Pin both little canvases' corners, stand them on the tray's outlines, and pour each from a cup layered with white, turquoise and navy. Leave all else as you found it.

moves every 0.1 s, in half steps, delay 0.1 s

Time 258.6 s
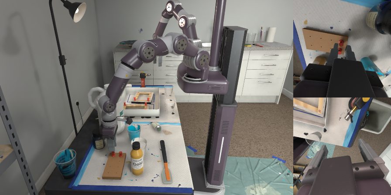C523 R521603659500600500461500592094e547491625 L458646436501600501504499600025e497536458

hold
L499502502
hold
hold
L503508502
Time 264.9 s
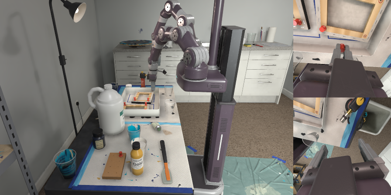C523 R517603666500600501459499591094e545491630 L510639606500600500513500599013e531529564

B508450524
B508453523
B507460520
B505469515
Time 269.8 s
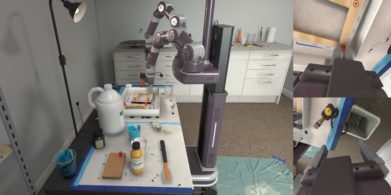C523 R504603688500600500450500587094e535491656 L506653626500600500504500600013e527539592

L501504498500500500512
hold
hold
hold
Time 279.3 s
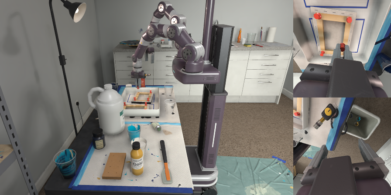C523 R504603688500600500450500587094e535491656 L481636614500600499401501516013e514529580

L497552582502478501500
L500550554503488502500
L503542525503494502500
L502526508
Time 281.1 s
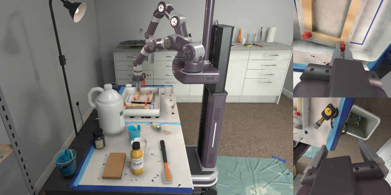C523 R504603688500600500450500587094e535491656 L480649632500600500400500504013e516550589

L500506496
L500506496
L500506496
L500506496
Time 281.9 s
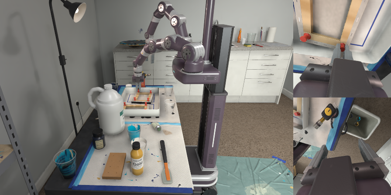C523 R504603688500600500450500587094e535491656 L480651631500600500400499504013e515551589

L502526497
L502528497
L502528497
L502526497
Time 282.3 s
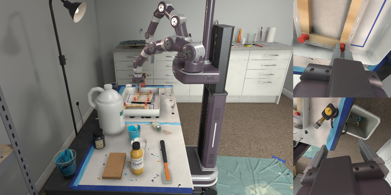C523 R504603687500600500450500587094e535491656 L480653631499600500400499504013e515554589

hold
L502516497
L502508497
L502506497
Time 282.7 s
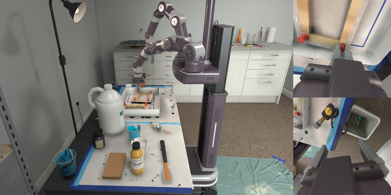C523 R504603688500600500450500587094e535491656 L480653631499600500400499504013e515554589

hold
hold
L501502498
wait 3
L501502498500500500512
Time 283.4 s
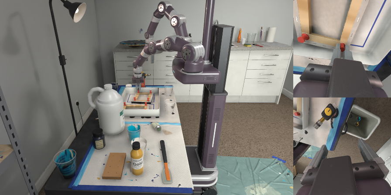C523 R504603688500600500450500587094e535491656 L480653631500600500400500504013e515553589

hold
hold
hold
L501496498
L502488497
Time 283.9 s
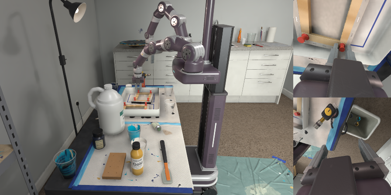C523 R504603688500600500450500587094e535491656 L480653631500600500400500504025e515553589

L503476495
L501456494
R500502493500498500460 L500440488
R493504477500492500460 L501430475
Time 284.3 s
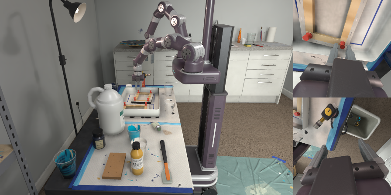C523 R504603688500600500450500587094e535491656 L480647630499600500400499504025e516547588

R485508456500486500468 L501428468
R477514430500476500500 L501434468
R469520411500470500500 L501448471499496497525
R466526405500466500500 L502470473505488496500
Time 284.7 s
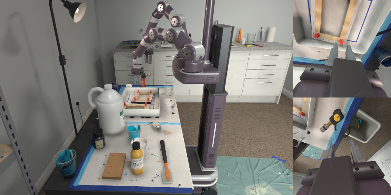C523 R500605676501600500438500579047e530491650 L480630624499600501400499504025e516528583

R465530404499466502500 L505484473510476495500
R466534402499466502500 L509482461514460492500
R466538405499468502500 L513476452520448491500
R469544409499468502500 L512472444523442488500
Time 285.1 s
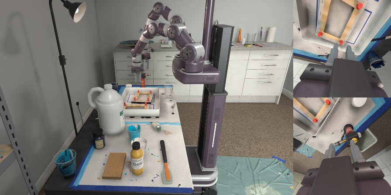C523 R493611658500600501422500563047e524493643 L481626618502600508401503485025e516521577

R468550410499468502500 L513470440523442486500
R468554413497470501500 L514468438521444485500
R469558416497472501500 L514466434522444483500
R472562418499472502500 L515464429521444480500
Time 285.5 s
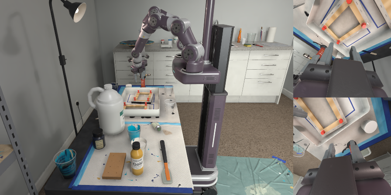C523 R486621639501600501410500543047e514501633 L484619606504596527418518446050e517509564

R471564420499472502500 L514460422521446477500
R472566422499472502500 L517458414522450476500
R476560432499476502500 L520456409519454476500
R483542450499482502500 L519454406516460477500
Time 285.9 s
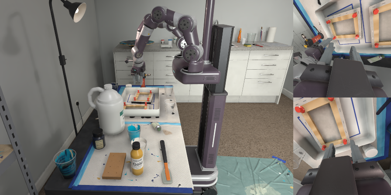C523 R479635621501600501403501523047e504513621 L487609588503590544451540423050e521501547

R488526469499488502500 L519452406514466480500
R494514487 L519454406512472484500
R499504497 L519454406509478485500
L519456406507484485500
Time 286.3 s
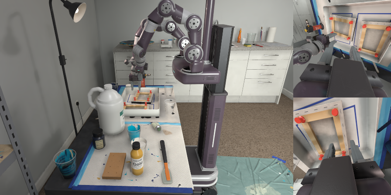C523 R476642614500600501401500513047e501519616 L491597565501583556483556419050e530491529

L518460415506488487500
L513472436503492490500
L509484461502494492500
L505494484
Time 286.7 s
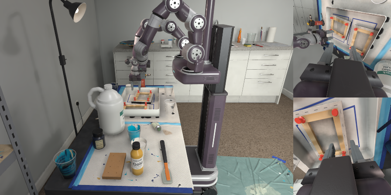C523 R476642614500600501401500513047e501519616 L494589549502580560496560420050e534488522

L502500497
hold
hold
hold
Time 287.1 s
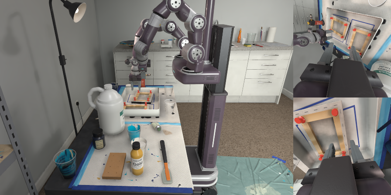C523 R476642614500600501401500513047e501519616 L495589548503580560497560420050e534488522

hold
R503500499
R505500499 L502500501
hold
L502502501
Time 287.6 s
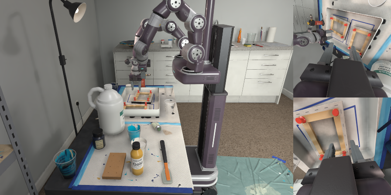C523 R477641614500600501401500513047e501519616 L495589548503580560497560420050e534488522

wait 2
R498512499
R498530496497502501500
R498546496
R499554497
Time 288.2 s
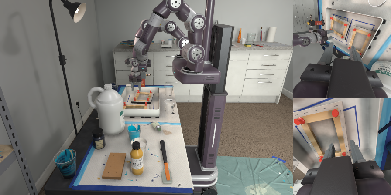C523 R477644613500600500401500514047e500521616 L495589548503580560497560420050e534488522

R501552498
R500544500502500501494
R502530501
R502514501499500502484
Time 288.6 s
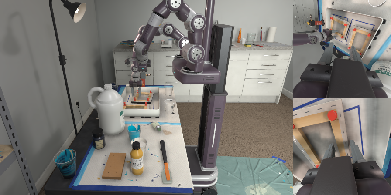C523 R476656613500600500401500514041e496532615 L494589548503580560497560420050e534488522

hold
hold
R501492498 L501502503
R502476497500500500493 L501502505
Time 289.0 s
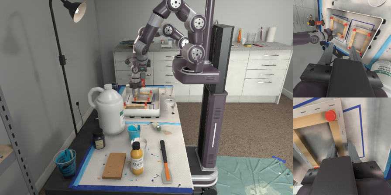C523 R476657613500600500401500514034e496532615 L495589548503580560497560420050e534488522

R501448494500500500504 L502504508502500501500
R502420492 L502504508
R506412490496508495500 L503504511502500501500
R514422485489520491500 L504506516503500499500
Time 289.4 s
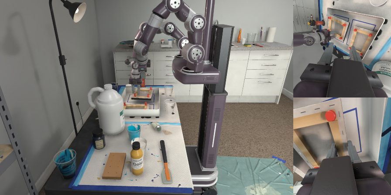C523 R476643611499600499401499515033e502518615 L494589550502579561496561421050e533488522

R521446485483532485500 L504508521503500499500
R525474485478540482500 L502510524504500500500
R525488485476544481500 L501510526504500500500
R525492482476544481500 L502510524504500500500
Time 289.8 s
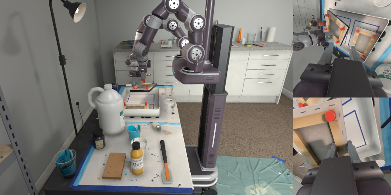C523 R480633609507599488407511536033e504513618 L495591554503578563497563422050e532489523

R526492483476544481500 L503510525504500500500
R525490485476546481500 L503508525504500500500
R525490485476546481500 L503508525504500500500
R525492485476544481500 L502510527504500500500
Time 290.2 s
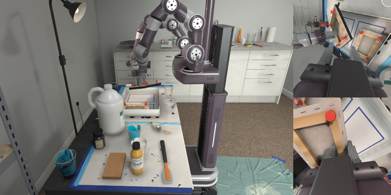C523 R486631605513594468427531562033e505513623 L495592559503576565497565424050e530490525

R524492484476544481500 L502510527504500500500
R521490485476544481500 L503508525504500500500
R523490486476544481500 L503508523504500500500
R523490486476544481500 L502508520504500500500
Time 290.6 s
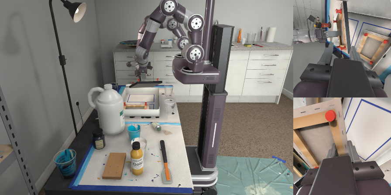C523 R491628601510583446462554575033e506515631 L495594566503574568497568426050e528493528

R520490486478544482500 L502506515
R519490488479542485500 L503504511
R517494491482534487500 L502504508502500501500
R513496494487522490500 L501504505
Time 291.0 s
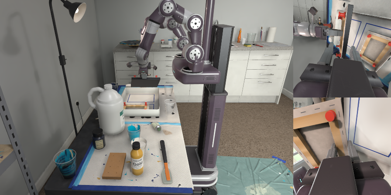C523 R495626598501574433492567574033e508516635 L495595569503573569497569427050e528493529

R508498495491512495500
hold
L502502501
hold
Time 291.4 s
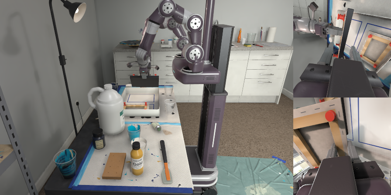C523 R496625597496569428503572569033e509517637 L495596570503572569496569428050e527494529

hold
L501506503
L499514509
L499524518502498501500
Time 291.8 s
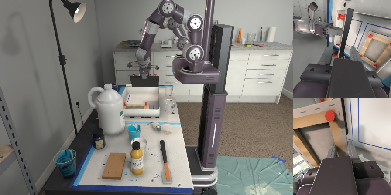C523 R496625597496569428503572569033e509517637 L495596570503572569496569428050e527494529

L496534526
L495532523
L498524515500500500481
L499514509
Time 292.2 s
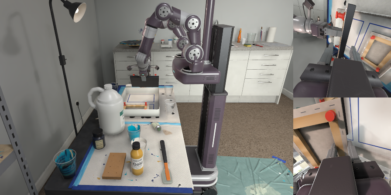C523 R496625597496570428503572569033e509517637 L494603575503572570497570428050e522499532

L501508505500498500475
hold
R500500500500500500517
L502502501
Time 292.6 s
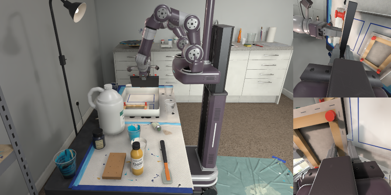C523 R496625597497570428503572570033e509517637 L494604576502572570497570428018e522500533

L502502501500500500494
R503502499
hold
R504486516
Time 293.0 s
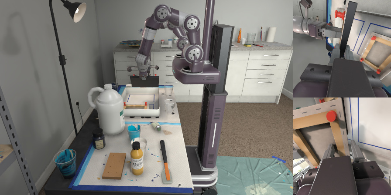C523 R496625597497570428503572570051e509517637 L494604576502572569497569428017e522500533

R504464540
R505446557503500499500 L502502501501506505500
R505432566507500500500 L501502503502512513500
R505424569513500498500 L500502504501522522500
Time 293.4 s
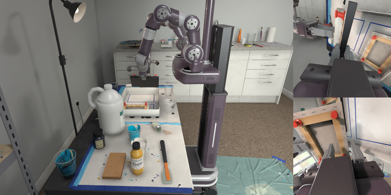C523 R497616607496571429503571571051e513510642 L494604577503572570493570429017e522500533

R505422569518500497500 L500502507503534534500
R504430559518514485500 L501502510503546546500
R504444547515532472500 L498502511503554553500
R503466530508548460500 L497504512503558558500
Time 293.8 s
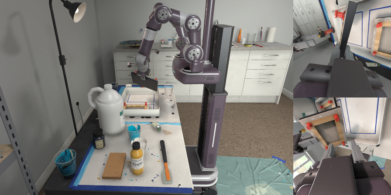C523 R497600621496579439514561578051e526494643 L494605578502572570453562437017e523501534

R501486510500558453500 L499504513503558558500
R502498501497564451500 L500504512504558556500
R501500498497566454500 L498504511505558557500
R501500498497564454500 L496504514504558559500
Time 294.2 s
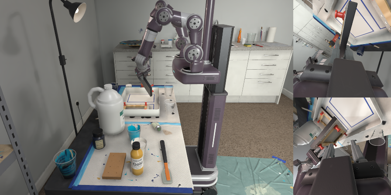C523 R497596623497581441571543556051e529489642 L493606582503571571407527476017e525505535

R503498499496564453500 L497504517503558558500
R502498501496566453500 L497506521503558558500
R500500500497566451500 L497508528504558559500
R501500498497564451500 L494510534504556559500
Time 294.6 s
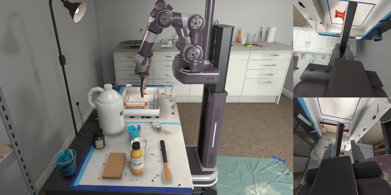C523 R497596624498581441599511511051e529489643 L492607587503571571404483521017e527508537

R501500498496564453500 L493510535504556559500
R500500500497566454500 L493510535504558559500
R503500499498564452500 L492510537504558559500
R503498499497564451500 L493510538503556558500
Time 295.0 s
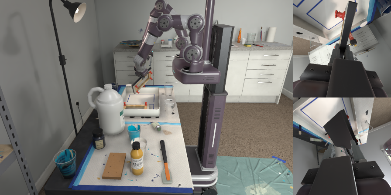C523 R497595623498581441593479468051e528488643 L490609594503570571432449553017e527512540

R501498498497566451500 L494510536503556558500
R501500498497566451500 L493524538504552556500e492530516
R501500498496564453500 L491544541505548550500e481542524
R500500500497564454500e502502501 L492560537503534534500e471546529
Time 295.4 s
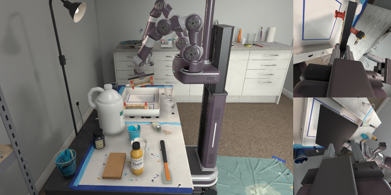C523 R498595623498580440553450431051e528488643 L489613603503570571486430570017e527518544

R500498500497562454500 L492570528501516517500e470550526
R501498498498550461500 L496558519
R503500499499536474500 L498540511
R503502499499520486500 L499522502
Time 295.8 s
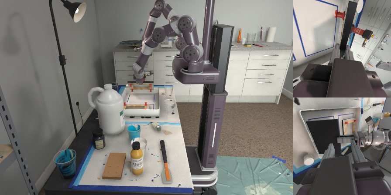C523 R497594623498580440503440420051e528488643 L487626609504570572503428570017e521529549

L501508498
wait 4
R501500498
hold
hold
L501512498
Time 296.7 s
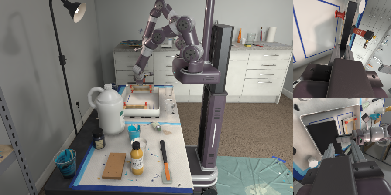C523 R497594623498580440496440420051e528487643 L487628609504570571502428570017e520531550

L502522497502502501500
R501502498 L503524495
L504522498
L503516499
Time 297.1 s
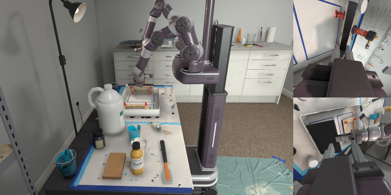C523 R497594623498580440496440420051e528487643 L487632609504569572503428569017e519535550

L501508498500500500540
L502506497497500501540
L503504499497500501540
L502502501499500502522
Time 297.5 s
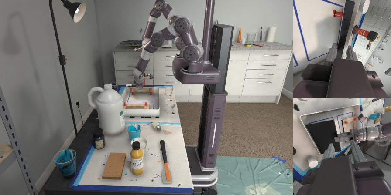C523 R498594623498580440496440420051e528488643 L488633608504569572503428569048e519536550

hold
hold
R502502497 L499502497
R502498489 L500510488504500500500
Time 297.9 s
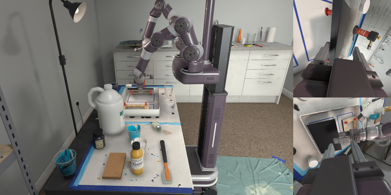C523 R498594623498580440496440420051e528487643 L488634608504570572503428569070e519536550

R501494475 L500520477507500500500
R498490452 L500532472507500500500
R497486435 L500544472
R498482429 L500546477499500502500
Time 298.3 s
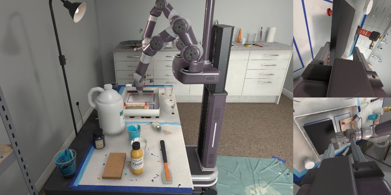C523 R497592616498580440496440420051e529486639 L487639604504566575503425566070e517540548

R499482432 L499544483495500501500
R501486447 L500536488493500500500
R501492468 L501528491490500501500
R499496486 L500520493490498501500
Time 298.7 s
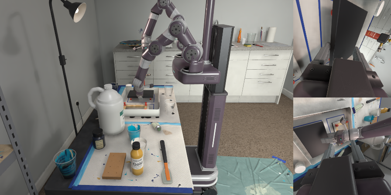C523 R497589602498580440496440420051e532483630 L487648600504570571504428570070e515547547

R500500496 L501512494490498501500
L501502494493500500500
L500492488493500500500
L499476478
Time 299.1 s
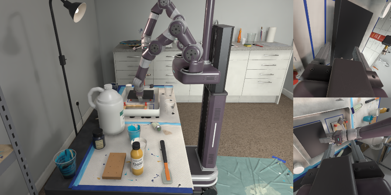C523 R497589602498580440496440420051e532483630 L487648598504574567503433574070e515545547

L500466469497494498477
Re503500502 L504474463492480493500e507454485
Re503502499 L507488462487464487500e509454494
L507496462483456482500
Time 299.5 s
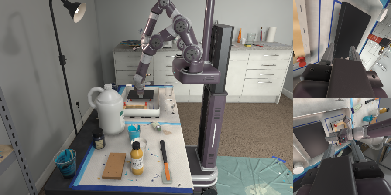C523 R497589602498580440496440420051e532483630 L488643591498578562489438577047e517535545

L508500463481454481500
L510502464483454482500
L511504462483454482500
L511504462480454483500
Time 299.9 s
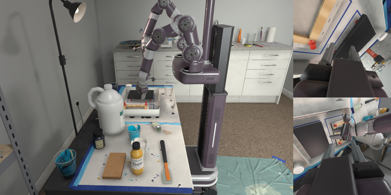C523 R497589602498580440496440420051e532483630 L490643582489587548453453575047e521529545

L510502464480454483500
L511502462483454482500
L511502462483454482500
L514502462480452483500
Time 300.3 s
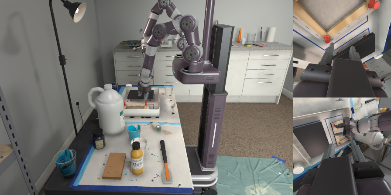C523 R497589602498580440496440420051e532483630 L491642575487593533427468561047e521524546

L514502462480454483500
L514502462481454481500
L514502462483454482500
L516502463482454484500
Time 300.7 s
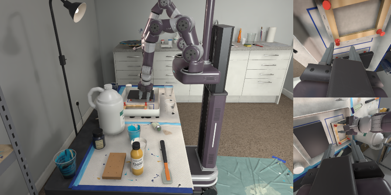C523 R497589602498580440496440420051e532483630 L494642566491599515407487534047e516519550

L516502465482458484500
L513502475487468487500
L506502483491478492500
L503502490495490497500
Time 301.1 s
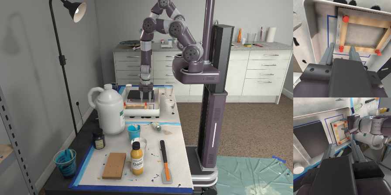C523 R497589602498580440496440420051e532483630 L497642559500600501400500505047e506515555

hold
L500500500500500500500
hold
hold
